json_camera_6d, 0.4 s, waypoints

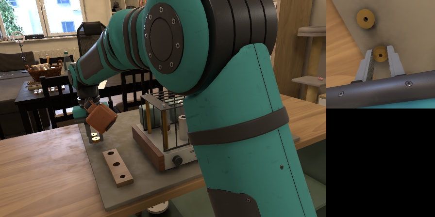R -232 104 800, 6 94 34, 95 -16 27, 25. Camera 399, -6 -94 -35
{"arm": {"position": [-0.232, 0.104, 0.800], "rotation": [-0.308, -0.308, 0.900, 0.949, -0.160, 0.270], "gripper": 0.025}}

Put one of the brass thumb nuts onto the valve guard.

{"arm": {"position": [-0.148, 0.005, 0.700], "rotation": [-0.248, -0.323, 0.913, 0.967, -0.137, 0.214], "gripper": 0.000}}
